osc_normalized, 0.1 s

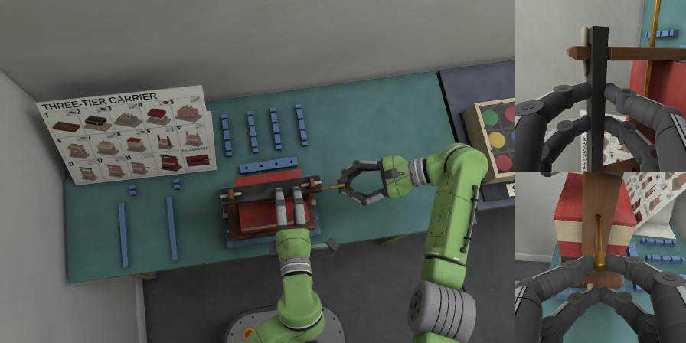R 488 -166 196, 7 87 -49, 99 0 14, 6, tips 18 -11 145, 18 11 145, -18 4 146, -18 -5 145. L 468 -20 270, 96 -7 -29, -29 0 -96, 7, tips 18 9 146, 18 -14 146, -18 -15 145, -18 8 146. Base. Camera 268 67 1235, 26 -3 -96, -14 -99 -1

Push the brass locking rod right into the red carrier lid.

[-0.001, 0.048, 0.000, 0.000, 0.000, 0.000, 1.00, 0.000, 0.000, 0.000, 0.000, 0.000, 0.000, 0.000, 0.000, 0.000, 0.000, 0.000, 0.000, 0.000, 0.000, 0.000, 0.000, 0.000, 0.000, 1.00, 0.000, 0.000, 0.000, 0.000, 0.000, 0.000, 0.000, 0.000, 0.000, 0.000, 0.000, 0.000, 0.000, 0.000, 0.000]
